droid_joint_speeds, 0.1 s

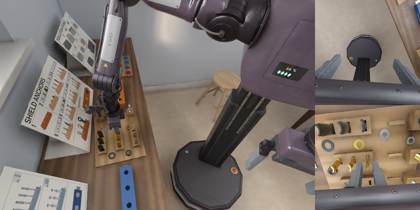R joints -23 103 -36 99 -30 4 -28, 257 -541 76, 0 0 -100, -79 -61 0, 20. L joints 153 -1 -131 115 -27 43 -153, 375 -19 385, 0 0 -100, 0 -100 0, 110. Torso joints 822. Base. Camera 593 -226 730, -63 -22 -75, -39 92 5

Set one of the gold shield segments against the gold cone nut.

[0.00, 0.00, 0.00, 0.00, 0.00, 0.00, 0.00, 1.00, 0.00, 0.00, 0.00, 0.00, 0.00, 0.00, 0.00, 0.00, 0.000, 0.000, 0.000, 0.00]
